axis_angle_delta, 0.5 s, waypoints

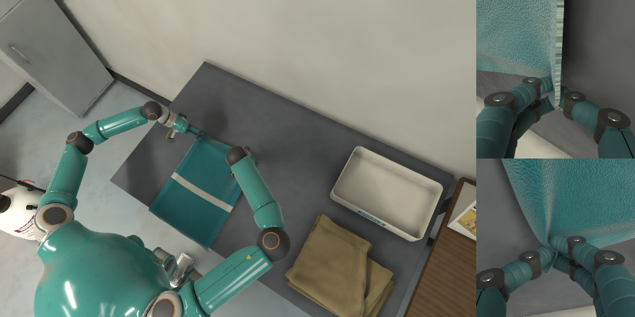R 636 -106 61, 34 13 -93, -4 99 13, 0, tips 0 -11 144, 12 2 146, -12 3 146. L 635 115 58, 27 -57 -77, 20 82 -54, 0, tips 0 5 146, 12 -5 147, -12 -4 146. Base. Camera 284 -420 1170, 28 29 -92, 53 -84 -10

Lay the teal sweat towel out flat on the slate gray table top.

right position: 0.0 0.0 0.0; thumb: 0.0 2.8 -1.7; index: 0.0 -2.4 -1.5; middle: 0.0 -2.1 -1.2
left position: 0.0 0.0 0.0; gripper: 0.1; thumb: 0.0 -3.1 -2.2; index: 0.0 2.7 -1.6; middle: 0.0 2.3 -1.4
base: 10.7 0.1 0.1
